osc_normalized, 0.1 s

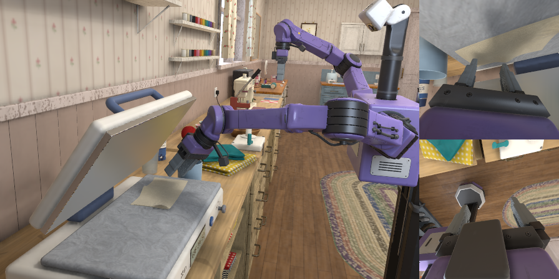R 420 -408 390, 0 0 -100, 0 -100 0, 94. L 664 343 151, 61 -3 -79, 36 90 25, 52. Camera 336 1329 505, 22 -95 -24, -97 -24 4

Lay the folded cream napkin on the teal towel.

[0.000, 0.000, 0.000, 0.000, 0.000, 0.000, -1.00, 0.053, -0.071, -0.008, -0.116, -0.023, 0.156, -0.10]
